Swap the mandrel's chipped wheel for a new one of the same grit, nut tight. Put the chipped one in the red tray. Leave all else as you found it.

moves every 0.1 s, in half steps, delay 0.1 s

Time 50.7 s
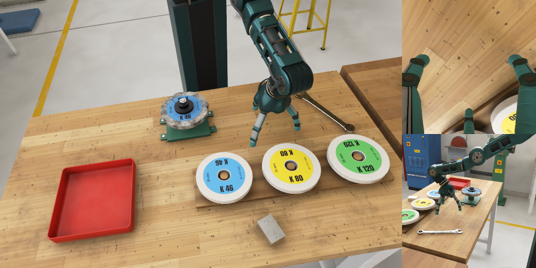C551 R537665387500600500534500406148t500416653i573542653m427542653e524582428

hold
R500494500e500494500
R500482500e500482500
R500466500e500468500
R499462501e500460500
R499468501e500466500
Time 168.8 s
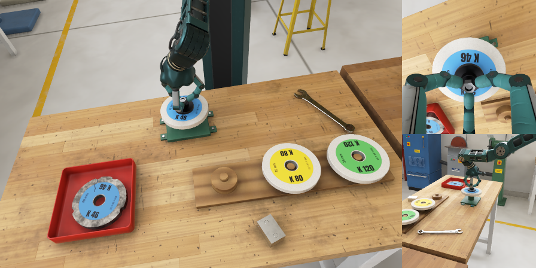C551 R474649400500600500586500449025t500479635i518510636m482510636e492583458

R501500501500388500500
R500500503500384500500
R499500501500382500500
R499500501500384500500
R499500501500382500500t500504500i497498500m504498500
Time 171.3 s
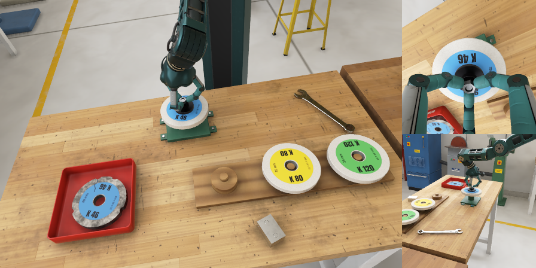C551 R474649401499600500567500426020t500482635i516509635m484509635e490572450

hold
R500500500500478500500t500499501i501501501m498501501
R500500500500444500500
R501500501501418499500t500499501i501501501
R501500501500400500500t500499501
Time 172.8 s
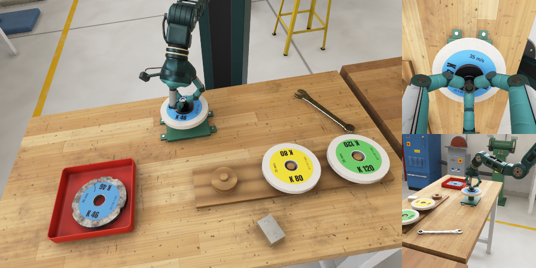C551 R474649401500600500532500595019t500482637i515509637m485509637e489602482

R500502500500508500500t500505497i494497495m505497495
R500502500501546499500t500507496i491495494m508495493
R500502500501588499500
R500500500500612500500
R500498500499618501500
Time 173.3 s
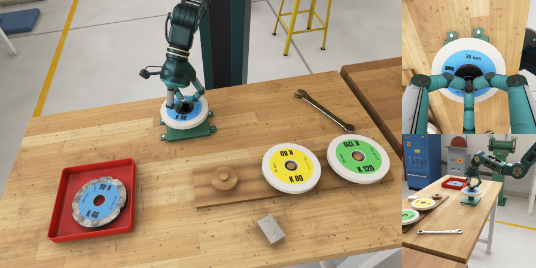C551 R474649401501600501567499574015t500484635i514508635m486508635e491599478

R501500499500618500500
R501500499500618500500
R501498499500618500500
R501498499501614501500t500503498i495497497m505497497
R500498500501604501500t500501499i498499499m502499499
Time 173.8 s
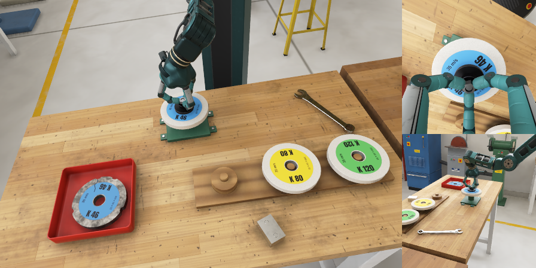C551 R474649401500600500598500479015t500484635i514508635m487508635e492586461

R500500497500594500500t500499500i501500500m499500500
R500500500500576500500t500499500
R500498500500542500500t500499500i501501500m498501500
R500500500500514500500t500498500i502501500m498501500
Rt500497499i502501499m498501499
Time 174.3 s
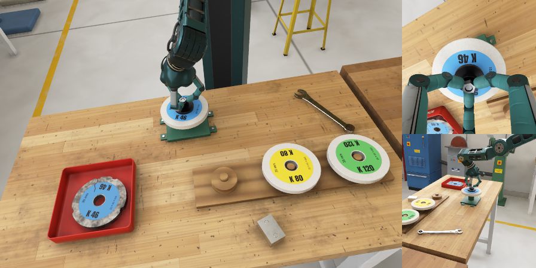C551 R474649401500600500567500426019t500482635i516509636m485509636e490572450

R501500499500488500500
R500500500500456500500t500499500i501501500m498501500
R500500500500426500500t500499501i501501501m498501501
R500500503500408500500
R500500503500394500500t500499501
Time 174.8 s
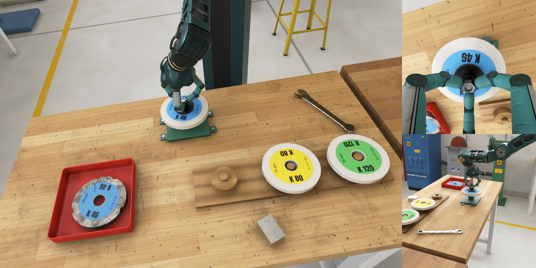C551 R474649400500600500588500453025t500479635i518510636m482510636e492583459

R500502503500386500500
R500500503500384500500
R499500501500382500500
R499500501500382500500t500501500
R500500500500382500500t500505500i496498500m504498500
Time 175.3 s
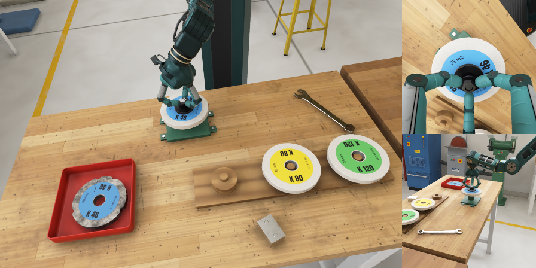C551 R474649401500600501586499551026t500478636i518510636m482511636e492598476

R499500501500384500500
R497500500497412500500t500504500i496498500m504498500
R499500499497456500500t500499500i501500500m504498500
Rt500500499i498499499m502499499
R500500500t500502498i495497497m505497497
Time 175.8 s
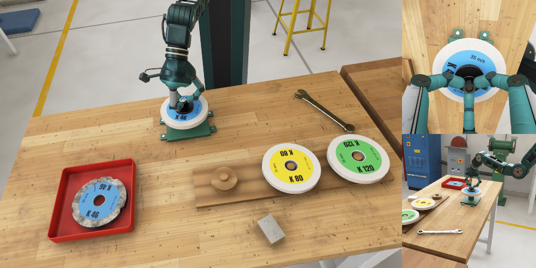C551 R474649401500600500532500595019t500482636i516509637m485508637e488602482

R499500501500530500500t500506497i491495494m507496494
R499500501501574499500t500505497i491495494m508496494
R500500500501604499500t500502499i495497497m504497497
R501498499501616501500
R501498499500618503500t500503498m505497496
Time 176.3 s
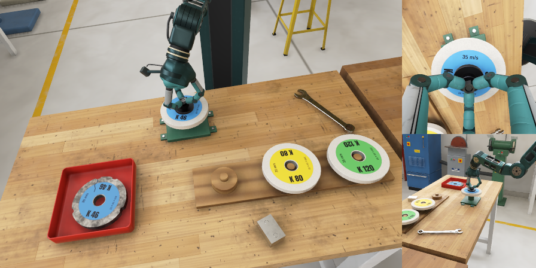C551 R474649401501600501575499566016t500483635i514508636m486508635e492598476

R500500497499618501500t500504498i494496496m506496496
R499500499500618500500i493496495
R499498499500618500500
R499498499500610500500t500502499i497498498m503498498
R500498497500598500500t500499500i500500501m500500499
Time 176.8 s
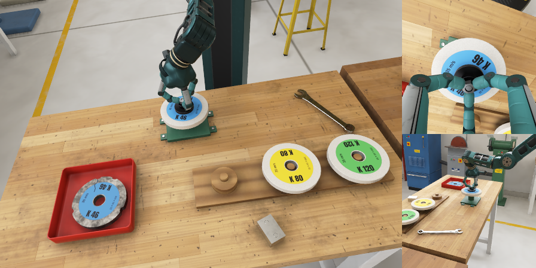C551 R474649401500600500595500467016t500484635i514508635m487508635e492583459

R501498499500586500500i501501500m499501500
R500498500500556500500t500498500i501501500m498501500
Rt500498500i502501500m498501500
Rt500497500i502501500m498501500
R500500500500496500500t500499500i502501499
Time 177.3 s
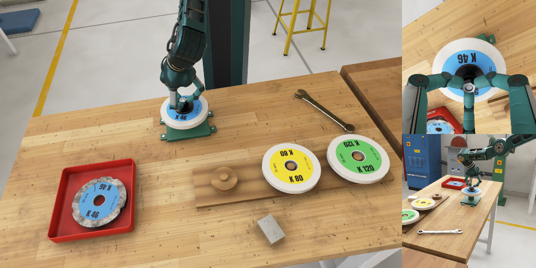C551 R474649401500600500567500425021t500481635i517510636m484509635e490572450

R500500500500468500500t500499500m498501500
R500500500501436499500i501501500
R501502501501414499500t500499501m498501501
R501500501500400500500
R501502501500390500500
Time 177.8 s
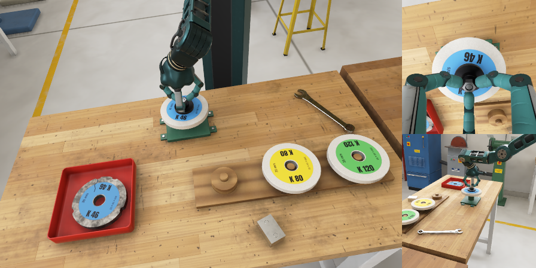C551 R474649400500600501590500455025t500479636i518510636m482510636e492582457

R500500503500384500500
R499500501500382500500
R499500501499382499500
R499500501499384499500t500504500i497498500m503498500
R499500501497384500500t500505500m504498500
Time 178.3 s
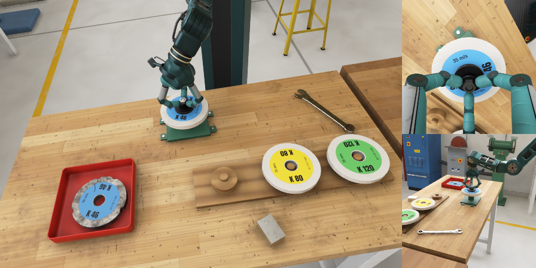C551 R474649400501600501579499562026t500479636i518511636m481511636e491599478

R499500501499398501500t500505500i496498500m504498500
R497498500499438501500t500499500i501500500m504498500
Rt500499500i499500500m501500500
R500500500t500502498i496498498m504498497
R500502500500514500500t500505497i493496496m506496495
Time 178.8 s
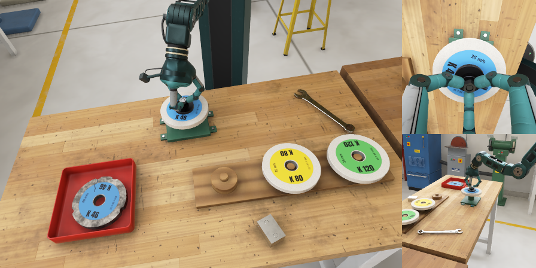C551 R474649400500600500532500595020t500482637i516509636m485509637e488602482

R500502500501554499500t500506496i491495494m509495493
R500500500501594499500t500504498i493496496m507496496
R500500500500614500500
R501498499500618503500i493496495m507496495
R501498499500618503500t500504497
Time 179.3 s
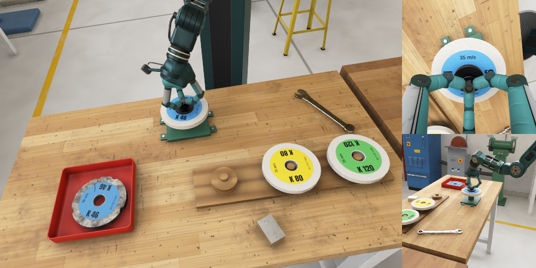C551 R474649401501600500583499556016t500484635i514508636m486508636e492597474

R501498499500618500500
R501498499500618500500
R501498499500614500500t500503498i495497497m505497497
R500498497500604500500t500501500i499499500m501499500
R500498497500592500500t500499500i501500500m499500500
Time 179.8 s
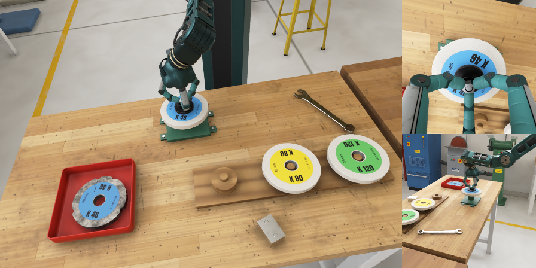C551 R474649401500600500594500466016t500484635i514508635m486508636e492585460

R500498500500568500500t500498500i501501500m499501500
R500498500500536500500t500498500i502501500m498501500
Rt500498500i502501500m498501500
Rt500498500i502501500m498501500
Rm498501500
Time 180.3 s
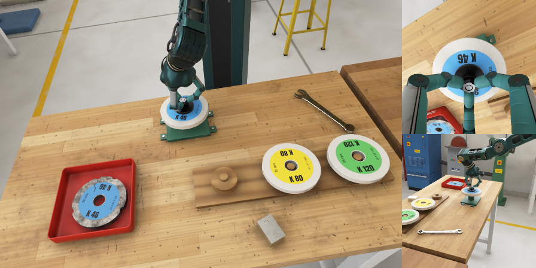C551 R474649401499600500567501426022t500480636i517510636m484509636e490571450

R501500499499482499500m498501500
R501500499499448499500t500499501
R501502501501422499500i501500500
R500502503500404500500
R499500501500392500500
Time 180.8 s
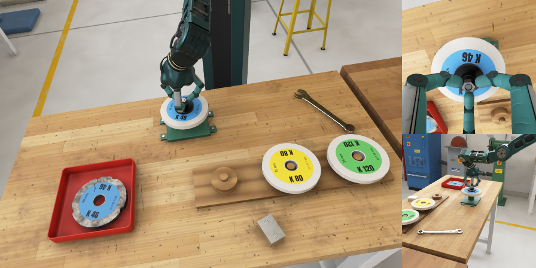C551 R474649400501600500590500457026t500479636i518511636m482511636e492584460

R500500503500384500500
R501498501499384501500
R500500503499384501500
R499500501500384500500t500502500i499499500m501499500
R497500500500382500500t500505500i496498500m504498500
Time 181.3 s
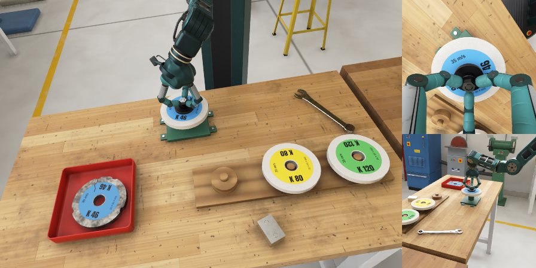C551 R474649401500600500584500555026t500479636i519511636m482511636e491599477

R497500500500386500500t500505500
R497500500497420500500t500504500i496498500m504498500
R499500499497464500500t500499500i501500500m504498500
Rt500501499i497498498m503498498
R500500500500504500500t500503497i494496496m506497496
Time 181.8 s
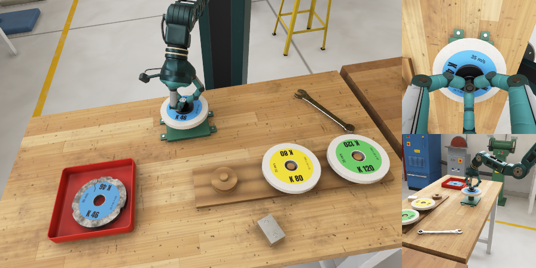C551 R474649400500600500531500595019t500483637i516509637m485509637e488602482

R500502500501538499500t500504497i492496495m507496495
R500500500501582499500i494497496m505497496
R500500500500608500500i494497496m505497496
R500500500501618501500i494496496m506496496
R501498499501618501500t500504498i493496496
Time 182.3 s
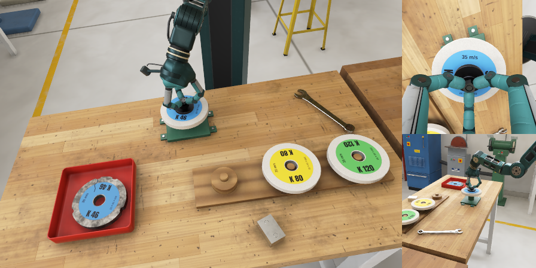C551 R474649401501600500578499562016t500484635i515509636m486508636e492598476

R501498499501618501500i493496495m507496495
R501498499499616501500t500505497
R501498499500616500500t500504498i494496496m506496496
R501498499500608500500t500502499i497498498m503498498
R501498499500596500500t500499500i501500500m499500500
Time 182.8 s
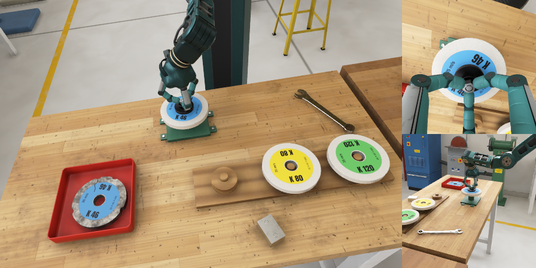C551 R474649401500600500593500464016t500484636i515508636m486508636e492583458

R501498499500580500500
R500498500500550500500t500498500i502501500m498501500
Rt500498500i502501500m498501500
Rt500498500i502501500m497502500
R500500500501492499500i502501500m498501500
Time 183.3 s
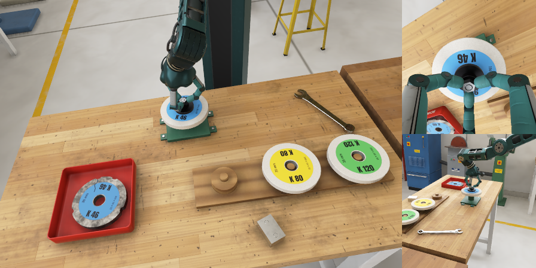C551 R474649401500600500567500426022t500480636i517510636m484509636e490572450

R500500500500462500500t500499500m498501500
R500500500500432500500t500499500
R503502503500410500500
R501500501500396500500
R500502503500388500500
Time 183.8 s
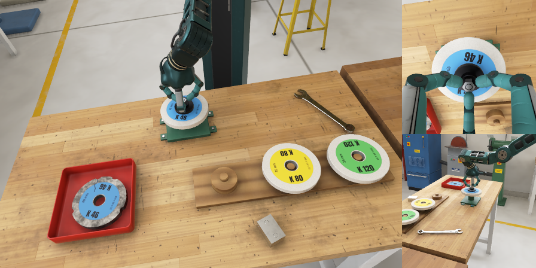C551 R474649400500600500595500467026t500479636i518511636m482511636e493587462

R499500501500384500500
R499500501500384500500
R499500501500384500500
R499500501500382500500t500505500i496498500m504498500
R499500501497384500500
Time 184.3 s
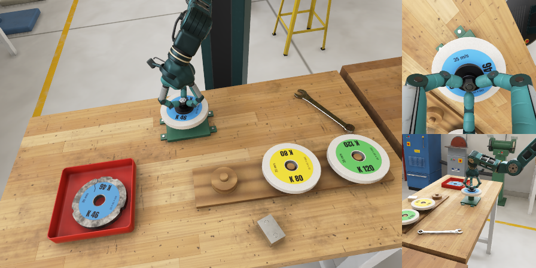C551 R474649400500600501583499556026t500479636i519511636m482511636e492598475

R499500501497404500500i496498500m504498500
R497500500497448500500t500498500i501500500m504498500
R499500499500482500500t500500499i498499499m501499499
Rt500503498i495497497m504497497
R500502500500522500500t500506497i491495494m507496494
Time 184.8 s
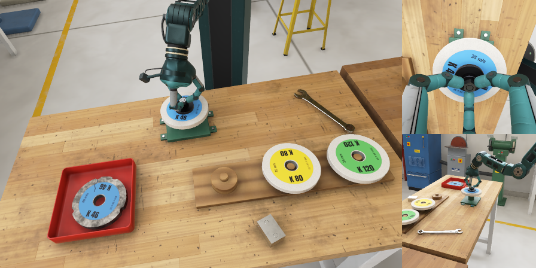C551 R474649400500600500531500595020t500482636i516509637m485509637e488602482

R499500501501566499500i492496495m507496495
R501500501501600499500t500502499i494497497m505497497
R501500499501614501500i495497497
R501500499500618503500t500503498i494497496m506496496
R501500499499618501500t500504498i493496496m507496496
